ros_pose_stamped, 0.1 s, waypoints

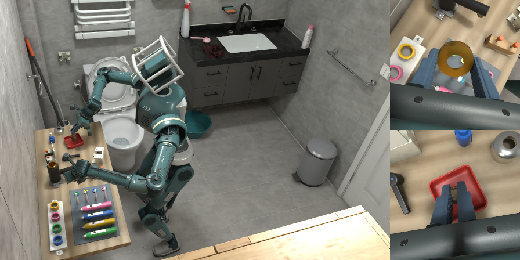R 484 -173 85, 61 0 -79, 0 -100 1, 9. L 506 265 187, 19 -57 -80, -94 -33 1, 46. Base. Camera 467 1479 1492, -30 -70 -65, -94 33 9
right_pose: {position: {x: 0.4835, y: -0.1730, z: 0.0851}, orientation: {x: 0.946, y: 0.003, z: 0.325, w: 0.002}}
right_gripper: {position: 0.0088}
left_pose: {position: {x: 0.5062, y: 0.2651, z: 0.1871}, orientation: {x: 0.775, y: -0.548, z: 0.253, w: 0.187}}
left_gripper: {position: 0.0459}
base: {forward: 0.0000, left: 0.0000, turn_left: 0.000}

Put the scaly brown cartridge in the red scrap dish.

right_pose: {position: {x: 0.4826, y: -0.1720, z: 0.0701}, orientation: {x: 0.944, y: 0.009, z: 0.330, w: 0.000}}
right_gripper: {position: 0.0000}
left_pose: {position: {x: 0.5067, y: 0.2645, z: 0.1875}, orientation: {x: 0.775, y: -0.548, z: 0.253, w: 0.187}}
left_gripper: {position: 0.0367}
base: {forward: -0.0005, left: 0.0004, turn_left: 0.000}
